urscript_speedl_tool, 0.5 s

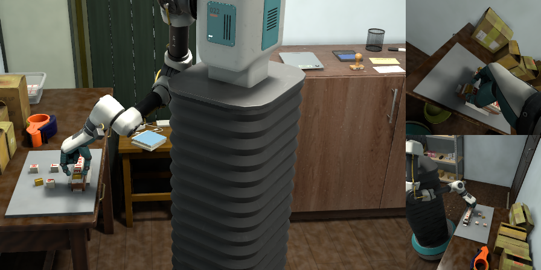R -370 884 1461, 0 100 0, -100 0 -8, 18, tips 15 24 124, 15 70 126, 7 44 70, -10 42 63, -22 40 57. Base. Camera 1712, 1 46 89, 100 -1 0

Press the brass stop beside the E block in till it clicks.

speedl(in_tool([-0.001, -0.044, -0.011, 0.01, -0.01, -0.03]), a=5)
rq_move(207)
set_thumb([0.000, 0.000, 0.000])
set_index([0.000, 0.000, 0.000])
set_middle([0.000, 0.000, 0.004])
set_ring([0.000, -0.002, 0.003])
set_little([0.001, 0.000, 0.002])
set_base([0.000, 0.000, 0.000])
